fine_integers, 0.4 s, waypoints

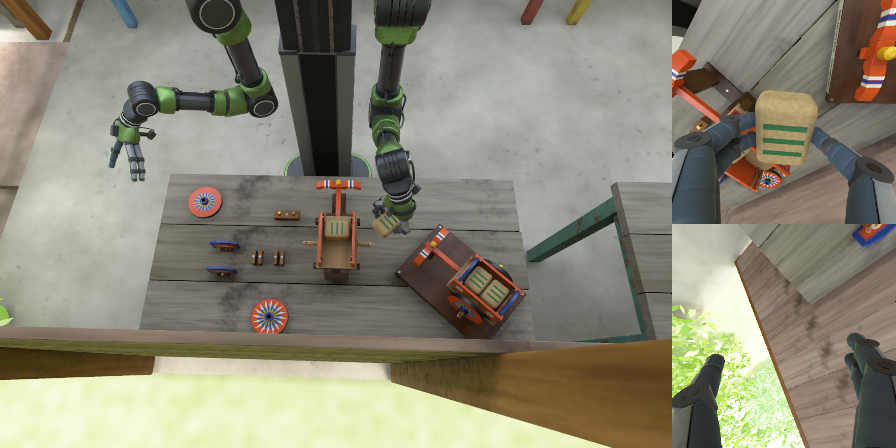R 334 -576 262, 78 -20 -59, 46 83 32, 126, tips 0 -75 146, 12 74 147, -12 74 147. L 471 233 232, 4 -15 -99, 74 66 -7, 53, tips 0 35 145, 12 -35 146, -12 -35 146. Base. Camera 882 108 1302, -35 -3 -94, -3 100 -2
33388,-57644,26171,7171,20809,863,12610,0,-7484,14577,1152,7408,14651,-1151,7385,14666,47150,23260,23166,12364,27776,-1782,5292,0,3515,14503,1151,-3485,14640,-1152,-3488,14649,0,0,0

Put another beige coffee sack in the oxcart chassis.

33358,-57644,26178,7166,20805,867,12610,0,-7478,14582,1152,7417,14644,-1151,7362,14673,52953,13620,25957,18073,24459,-1833,3799,0,2206,14291,1152,-2345,14455,-1152,-2347,14464,-14,-21,-1
